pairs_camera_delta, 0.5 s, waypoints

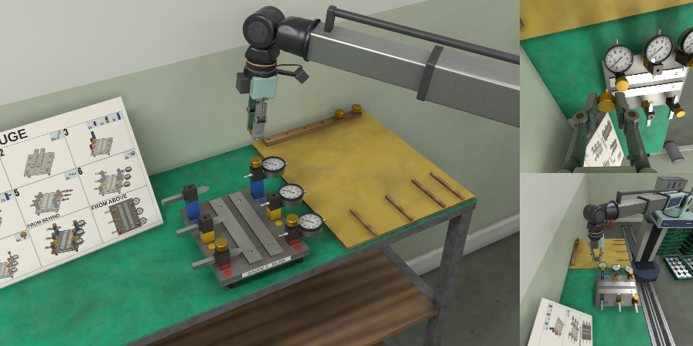R -10 -100 1328, -9 83 54, 33 54 -78, 25. Base. Camera 926, -3 -80 -60

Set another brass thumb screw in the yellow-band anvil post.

position x=-87 y=+100 z=-112 rotation rx=-3.3 ry=-28.2 rz=-15.4 grip=-24 | base forward=+0 left=+0 turn_left=+0.0
